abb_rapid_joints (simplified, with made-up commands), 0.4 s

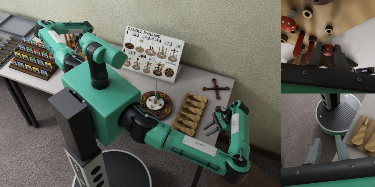R joints 76 72 -89 102 -59 100 -118, 412 -381 189, -59 36 -72, 53 85 0, 30. L joints 80 84 -110 79 78 -86 -31, 363 751 73, -44 25 -86, -50 -87 0, 26. Torso joints 671. Base. Camera -389 -718 1473, 44 46 -77, 72 -70 -1
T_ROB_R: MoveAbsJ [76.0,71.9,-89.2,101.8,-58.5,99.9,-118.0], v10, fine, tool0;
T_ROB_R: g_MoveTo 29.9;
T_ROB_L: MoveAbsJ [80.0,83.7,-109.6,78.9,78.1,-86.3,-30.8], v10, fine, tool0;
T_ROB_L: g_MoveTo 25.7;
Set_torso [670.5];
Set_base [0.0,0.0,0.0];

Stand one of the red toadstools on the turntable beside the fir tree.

T_ROB_R: MoveAbsJ [76.0,71.8,-89.2,101.7,-58.5,99.9,-118.0], v10, fine, tool0;
T_ROB_L: MoveAbsJ [81.4,83.7,-106.2,88.0,77.6,-92.8,-22.9], v200, fine, tool0;
T_ROB_L: g_MoveTo 0.0;
Set_base [0.1,-0.1,0.0];
